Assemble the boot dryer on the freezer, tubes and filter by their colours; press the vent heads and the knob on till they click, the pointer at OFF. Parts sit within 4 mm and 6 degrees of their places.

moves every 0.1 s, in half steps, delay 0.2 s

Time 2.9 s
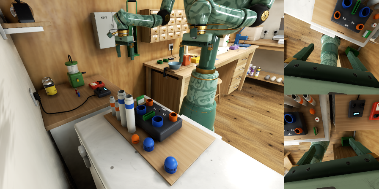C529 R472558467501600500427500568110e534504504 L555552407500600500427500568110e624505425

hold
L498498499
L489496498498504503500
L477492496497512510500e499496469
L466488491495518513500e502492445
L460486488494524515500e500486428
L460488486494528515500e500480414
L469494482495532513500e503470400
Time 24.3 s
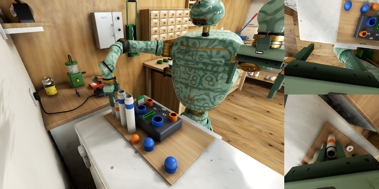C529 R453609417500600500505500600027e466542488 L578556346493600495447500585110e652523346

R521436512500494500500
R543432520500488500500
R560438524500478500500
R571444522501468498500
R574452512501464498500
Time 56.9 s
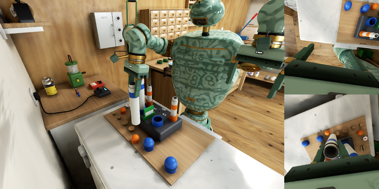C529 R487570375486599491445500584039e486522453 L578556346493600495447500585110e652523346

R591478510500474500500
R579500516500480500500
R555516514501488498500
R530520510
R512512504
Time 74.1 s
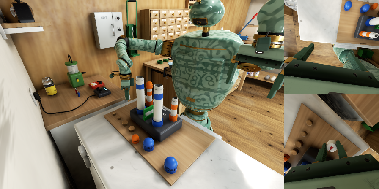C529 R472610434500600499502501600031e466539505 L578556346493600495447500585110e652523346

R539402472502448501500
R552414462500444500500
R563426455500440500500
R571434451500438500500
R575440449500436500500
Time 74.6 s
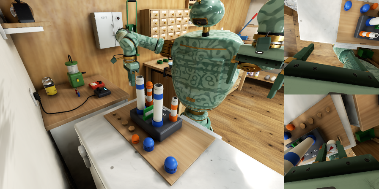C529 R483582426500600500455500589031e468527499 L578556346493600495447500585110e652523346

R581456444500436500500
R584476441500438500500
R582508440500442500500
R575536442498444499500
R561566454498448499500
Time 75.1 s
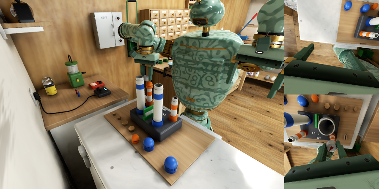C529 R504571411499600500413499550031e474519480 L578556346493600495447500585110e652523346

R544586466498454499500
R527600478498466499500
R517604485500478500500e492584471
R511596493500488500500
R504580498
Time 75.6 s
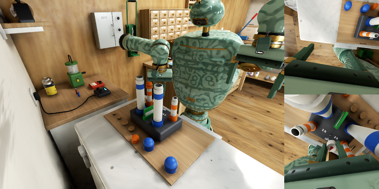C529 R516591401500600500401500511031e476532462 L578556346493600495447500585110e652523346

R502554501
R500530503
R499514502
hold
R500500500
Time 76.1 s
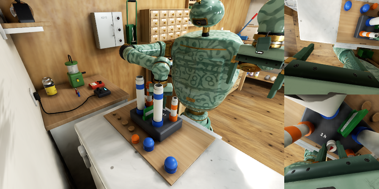C529 R517607401500600500400500508031e475546459 L578556346493600495447500585110e652523346

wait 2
R500502500500502500500
R500508500500504500500
R500514500
R500516500
R502510501
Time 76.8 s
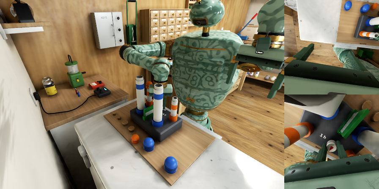C529 R517608400500600500400500509031e475547459 L578556346493600495447500585110e652523346

hold
hold
hold
R500504500
R500512500
R500518500
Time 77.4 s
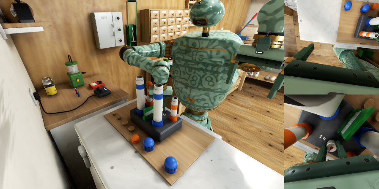C529 R517611400500600500400500509031e475548459 L578556346493600495447500585110e652523346

R502518501
R499522502
R499528502
R499530502
R499526502
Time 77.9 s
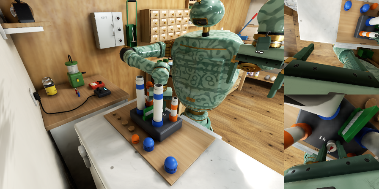C529 R517612400500600500400500509031e475549459 L579556347493600495447500585110e652523346

R499512502
R499502502
R499498502
hold
hold
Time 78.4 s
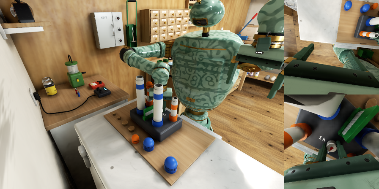C529 R517613400500600500400500509031e475550459 L578556346493600495447500585110e652523346

hold
R500496500
R500494500
R500492500
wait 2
R500492500500502500517 L502500501500500500460
L502500501500500500460
L502500501500500500460
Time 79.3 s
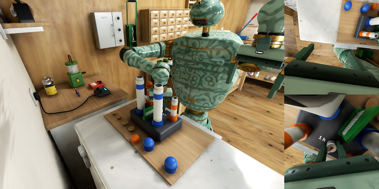C529 R517613400500600500400500509031e475549459 L578556346493600495447500585110e652523346

L500498503500500500490
hold
hold
hold
hold
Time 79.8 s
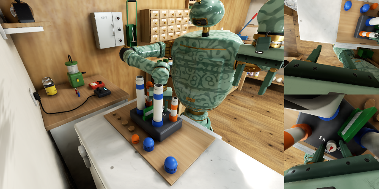C529 R517612400500600500401500510048e475549459 L578556346493600495447500585064e652523346

R500486503 L487510497
R500458503 L463526492
R500428503 L440542486499494502500
R498408506 L422556483498486503500
R494400511e502440517 L416566481498480503500
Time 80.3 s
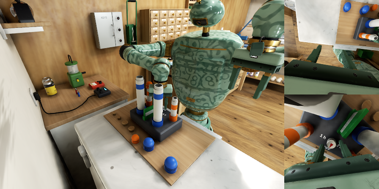C529 R517606400500600500401500510048e475546459 L573560345493600495447500585064e649523345

R491398515497504500500 L416572478496476505500
R486402525497508500500 L418574475495474506500
R481408538497510500500 L422576473495472506500
R470426555497512500500 L425576473495472506500
R458452571497514500500 L422578473496472505500
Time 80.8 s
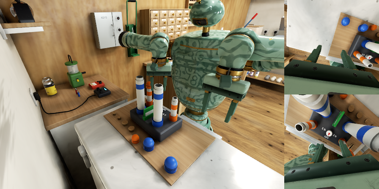C529 R515582404500600498401500513048e475529465 L554576340492599492433500574064e631529341

R451476583497514500500 L421576474496476505500
R447496588499514502500 L419574478495480504500
R444512586499514502500 L419572480495486504500
R442528582497514500500 L421574482498492503500
R438540576497514500500 L433570486
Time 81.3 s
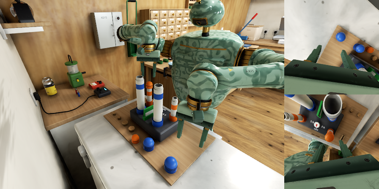C529 R503571424499600495403500526048e470523488 L531599332492599486417501556064e611539341

R438550571499514502500 L453558492
R441556563499512502500 L475536496
R449560556499510502500 L491514498
R460558545 L500502500
R474550528502504501500
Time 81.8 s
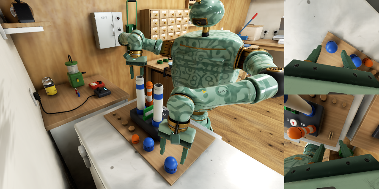C529 R487583443497600492407501537048e468535514 L519613330491599486416500554064e595549346

R489534511
R498514503
L500498500
hold
hold
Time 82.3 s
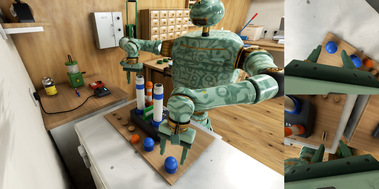C529 R482593448497600492408500540048e469543523 L519613330491598485416500554064e595550346

R500500500
L502502501
L500518503
L502538504
L503552502
L502554501
L500544500
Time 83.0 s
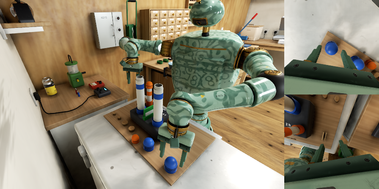C529 R482593448497600492408500540048e469543523 L519619330491599486416500555064e595552346

L500530500
L502516501
hold
hold
hold
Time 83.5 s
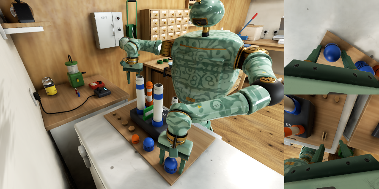C529 R482593448497600492408500540048e469543523 L519628330491598485416500555064e594558347

hold
hold
L502496501
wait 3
L500500500500500500460
L500500500500500500460
L502498501500500500460
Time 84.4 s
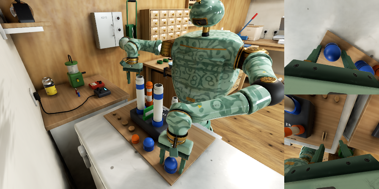C529 R482593448497600492408500540048e469543523 L519627330491598485416500555064e595557346

L502498501500500500490
L500482500500500500490
L500456503500500500490
L497426508499504502500
L492406517500510500500
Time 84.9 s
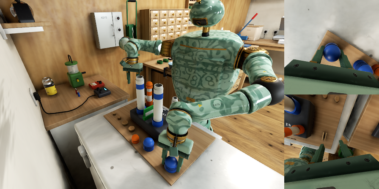C529 R482593448497600492408500540048e469543523 L519625330491599486416500554046e594557346

L484398528500514500500
L477402540500516500500
L468410551500518500500e474444520
L465416559501522498500e466448527
L460422565501522498500e460458532
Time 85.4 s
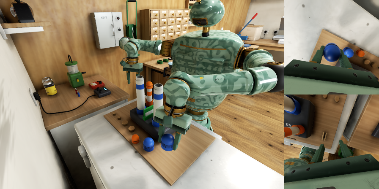C529 R482593448497600492408500540048e469543523 L515601337488598486422500563046e594545347

L457428568500522500500
L455430569500522500500
R502498501 L455428569500522500500
L458428571499522502500
L461426571499522502500
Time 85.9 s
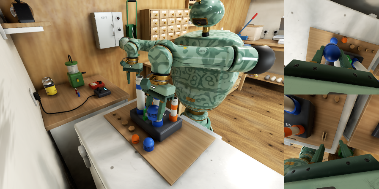C529 R482593448497600492408500540048e469543523 L503581354487599489437500577046e584534356

L467428573500520500500
L473432580500518500500
L482444589500514500500
L491456597500510500500
L496468600
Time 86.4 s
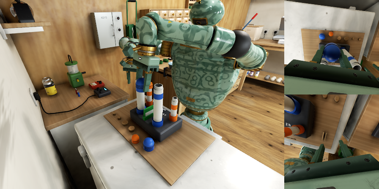C529 R482593448497600492408500540048e469543523 L494562374485598491452500588046e573524370

L497480602
L500498588
L502514562
L503518532
L501510511
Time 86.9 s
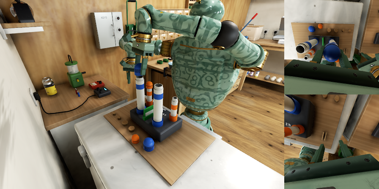C529 R482593448497600492408500540048e469543523 L493558399485598491454501589046e569518381

hold
hold
L500502497
L499506494
L498510496
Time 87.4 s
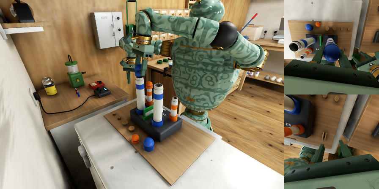C529 R482593448497600492408500540048e469543523 L493560401485598492455500589046e568519382

L500510497
L500510500
L502510501
L502514501
L503516500
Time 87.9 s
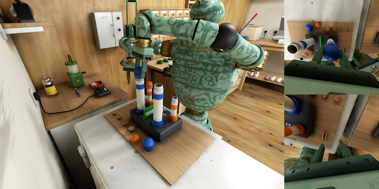C529 R482593448497600492408500540048e469543523 L492562401485598492455500589046e568520381

L500520500
L498524499
L498528499
L498526499
L498526499
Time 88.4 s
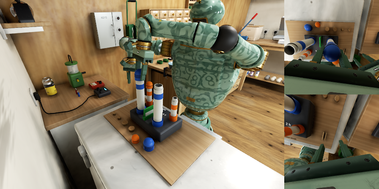C529 R482593448497600492408500540048e469543523 L492565401484598492454500589046e568521380

L498524499
L498514499
L500504500
L500502500
hold
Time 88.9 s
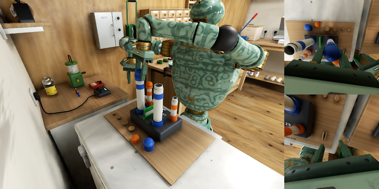C529 R482593448497600492408500540048e469543523 L492565401484598492454500589046e568522380

hold
hold
L502502501500500500518
hold
hold
hold
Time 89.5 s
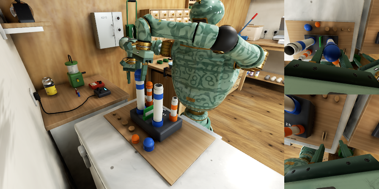C529 R482593448497600492408500540048e469543523 L492565401484598492455500589063e568522380

L500494500
L500474500
L501450498
L499436494
L492436484500502500500
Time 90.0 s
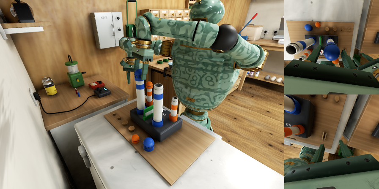C529 R482593448497600492408500540048e469543523 L492563401484598492454500589064e568521380

L475454458499512502500
L461478432499522504500
L464512422498530506500
L475540425498534506500
L489558436497536508500
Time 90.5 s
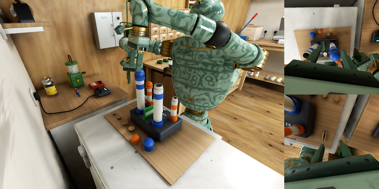C529 R482593448497600492408500540048e469543523 L487550392483598493462500592064e565519388

L501568450497536508500
L506568456498536509500e527538425
L506566456499536507500
L503566460499536507500
L499568462501536506500
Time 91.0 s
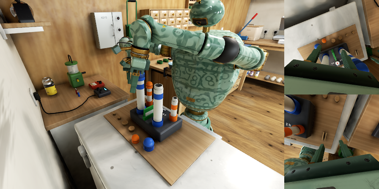C529 R482593448497600492408500540048e469543523 L485567375475597499497500600064e568529374

L497572468501536506500
L500576474501536506500
L499582482502536507500
L500588487502536507500
L499596492502534507500
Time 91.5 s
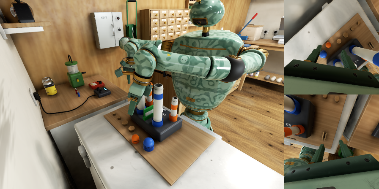C529 R482593448497600492408500540048e469543523 L485586367472596509531500595064e571544365

L499598494501532506500
L500588497499522504500
L501570498500510503500
L501546498
L500528500
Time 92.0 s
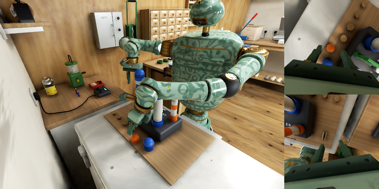C529 R482593448497600492408500540048e469543523 L484611365471594519554500584064e572560365

L502512501
hold
hold
hold
L499514502500500500488
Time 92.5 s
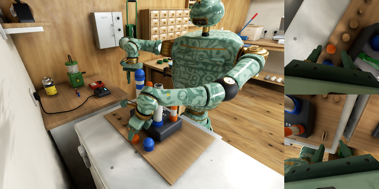C529 R482593448497600492408500540048e469543523 L484616365471594519555500584064e572564365

L500530503
L500540503
L502540501
L500532503
L502522501
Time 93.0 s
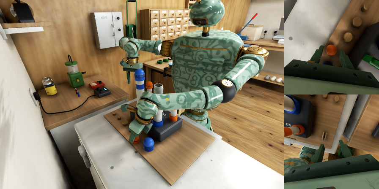C529 R482593448497600492408500540048e469543523 L484622365471594519555500584052e572567367

L501510498
hold
L500500500
Le500492497
hold
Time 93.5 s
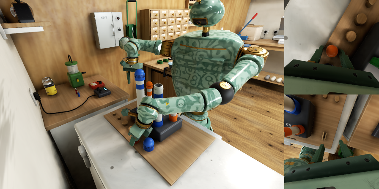C529 R482593448497600492408500540048e469543523 L484627365471594519555500584052e571569368

hold
hold
L502498501500500500460
L502498501500500500460
L502498501500500500460
L500500500500500500490
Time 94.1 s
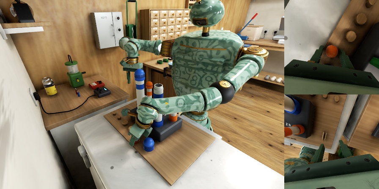C529 R482593448497600492408500540048e469543523 L484627365471594519555500584047e571568367

L500494500500500500490
L504472498500500500490
L508446493
L523426480500502500500
L541418466500504500500
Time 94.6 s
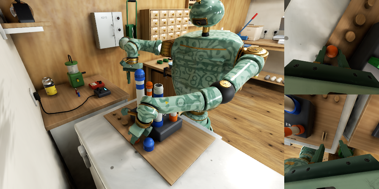C529 R482593448497600492408500540048e469543523 L484626365471594519555500584035e572567367

L557422458500506500500
L569428457500508500500
L574428466501508498500
L576428480501510498500
L574426499501510498500
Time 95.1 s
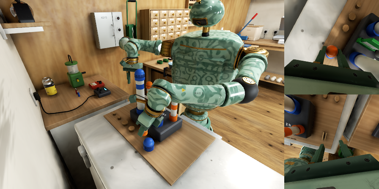C529 R482593448497600492408500540048e469543523 L496606357471594519558501582035e583560354

L573424516501510498500e561458466
L570426537501508498500e559454472
L568434553501508498500
L563448569501510498500
L556458581501508498500
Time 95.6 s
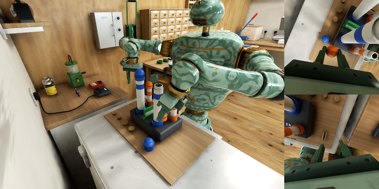C529 R482593448497600492408500540048e469543523 L514586357473594521563501577035e600550344

L550474589501506498500
L543488589501504498500
L531504572501504498500
L521516549
L510514526
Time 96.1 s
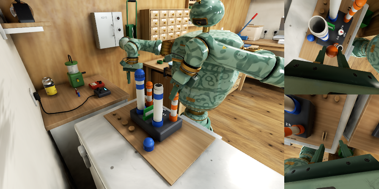C529 R482593448497600492408500540048e469543523 L528577378474594522568501574035e608543341

hold
hold
hold
L500504497
L500510497
L500510497
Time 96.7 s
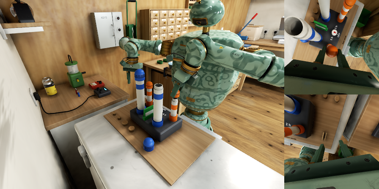C529 R482593448497600492408500540048e469543523 L531579384475594523568500573035e608544341

L500510500
L500510500
L502512501
L502514501
L502516501
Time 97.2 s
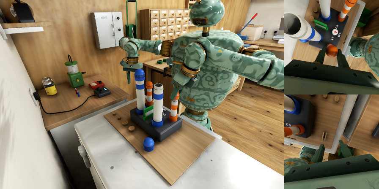C529 R482593448497600492408500540048e469543523 L531582384475594523568500573035e609546341

L500520500
L499526502
L498530503
L498530503
L499528502
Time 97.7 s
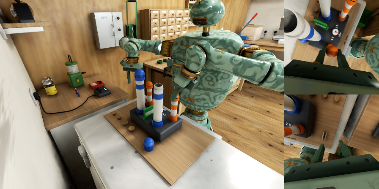C529 R482593448497600492408500540048e469543523 L531584384474594524568501573035e609548341

hold
L500516500
L501506498
L501504498
hold
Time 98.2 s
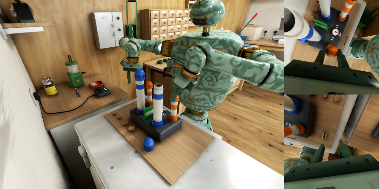C529 R482593448497600492408500540048e469543523 L531585384474593524568501573035e609548340

hold
hold
L502504501498500499529
hold
hold
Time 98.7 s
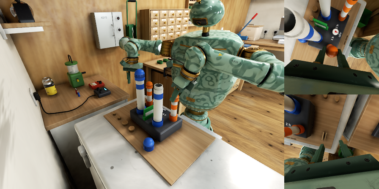C529 R482593448497600492408500540048e469543523 L531585384474594524568500573035e609548341

hold
L500494500
L500472500
L501450496
L502446478
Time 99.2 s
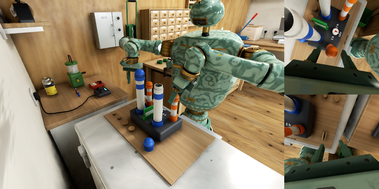C529 R482593448497600492408500540048e469543523 L531585384475594523568500573064e609548341

L499460456500498500500
L491488427498490496500
L484512409495480494500
L477530412493470489500
L475538425491464488500
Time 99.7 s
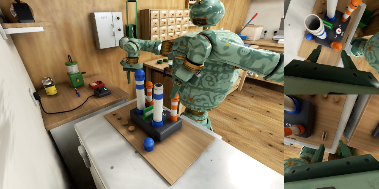C529 R482593448497600492408500540048e469543523 L530575375475594522566500575064e610542341

L469542438491464488500
L466544449491464488500
L463548459493464487500
L460548467495462486500
L456548476495462486500
